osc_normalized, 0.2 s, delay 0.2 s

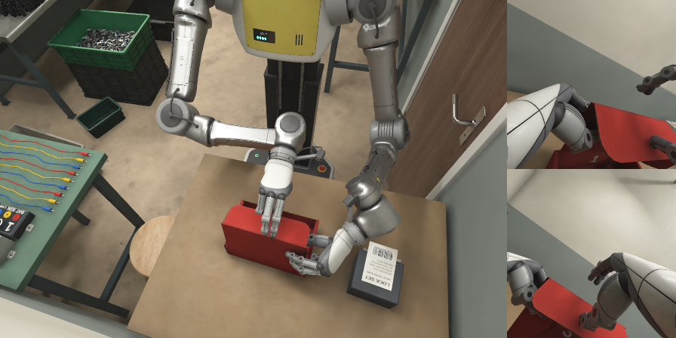R 647 116 1104, 66 -1 -75, 75 -2 66, 64, tips 12 11 133, 25 91 135, 7 91 135, -11 43 71. L 684 171 1019, 8 -88 -47, -100 -6 -5, 3, tips 16 -33 133, 26 -52 134, 8 -53 135, -11 -47 60. Base. Camera 925 203 1808, -49 -21 -84, -28 96 -7

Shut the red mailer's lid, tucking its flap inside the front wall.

[-0.063, -0.003, -0.053, 0.008, 0.139, -0.001, -0.28, 0.003, 0.007, 0.008, 0.000, 0.000, 0.000, 0.000, 0.000, 0.000, 0.000, 0.000, 0.000, -0.051, -0.002, -0.007, 0.000, -0.152, -0.002, 1.00, 0.000, 0.000, 0.000, 0.000, 0.000, 0.000, 0.000, 0.000, 0.000, 0.000, 0.000, 0.000, 0.000, 0.000, 0.000]
